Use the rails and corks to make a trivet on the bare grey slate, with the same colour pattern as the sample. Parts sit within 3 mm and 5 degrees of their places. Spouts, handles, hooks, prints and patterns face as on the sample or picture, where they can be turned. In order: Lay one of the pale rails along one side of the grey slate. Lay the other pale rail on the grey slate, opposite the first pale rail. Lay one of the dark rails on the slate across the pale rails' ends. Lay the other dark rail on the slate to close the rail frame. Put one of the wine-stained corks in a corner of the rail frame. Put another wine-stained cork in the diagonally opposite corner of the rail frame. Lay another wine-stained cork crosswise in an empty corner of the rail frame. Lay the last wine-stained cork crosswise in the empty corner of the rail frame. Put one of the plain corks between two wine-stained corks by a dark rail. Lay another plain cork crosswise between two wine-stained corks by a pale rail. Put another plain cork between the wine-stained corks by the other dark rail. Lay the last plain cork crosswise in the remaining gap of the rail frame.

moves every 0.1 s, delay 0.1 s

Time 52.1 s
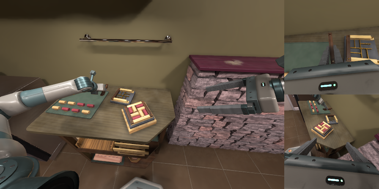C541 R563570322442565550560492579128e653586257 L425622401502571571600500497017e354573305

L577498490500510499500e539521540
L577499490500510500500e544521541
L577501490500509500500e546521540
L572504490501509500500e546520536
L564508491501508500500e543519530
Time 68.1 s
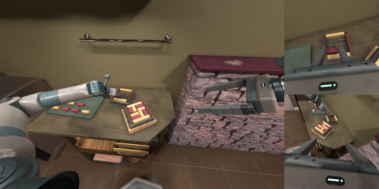C541 R563570322442565550560492579128e653587257 L451623394517570569597500476050e361580313

L500507500
L499507500
L498507500
L497508499
L498508498
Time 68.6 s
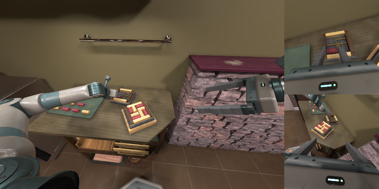C541 R563570322442565550560492579128e653587257 L451626394517570569597500475050e361581313

L499507498
L500506499
hold
hold
L500500499
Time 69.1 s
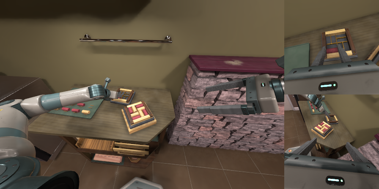C541 R563570322442565550560492579128e653587257 L450629394517570569597500475050e361582312

hold
hold
L500499499500500500510
L500499499500500500508
hold
hold
